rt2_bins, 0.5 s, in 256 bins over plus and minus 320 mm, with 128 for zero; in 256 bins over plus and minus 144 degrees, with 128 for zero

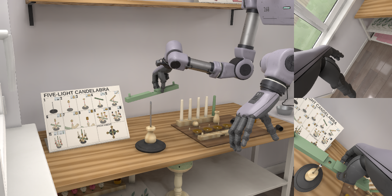R 432 -357 293, -5 0 -100, 36 -93 -2, 24, tips 15 26 124, 22 66 126, 5 66 124, -12 43 55, -28 40 51. L 317 326 303, -15 17 -97, -99 4 16, 96, tips 15 12 123, 26 -105 124, 5 -106 125, -16 -106 122, -40 -102 103. Base. Camera 735 995 618, -17 -95 -26, -98 17 0

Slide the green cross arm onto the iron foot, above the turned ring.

0 130 127 124 128 126 124 231 128 128 128 128 128 128 128 128 128 128 128 128 128 128 128 128 128 128 128 128 128 0 128 128 128 128 128 128 128 128 128 128 128 128 128 128 128 128 128 128
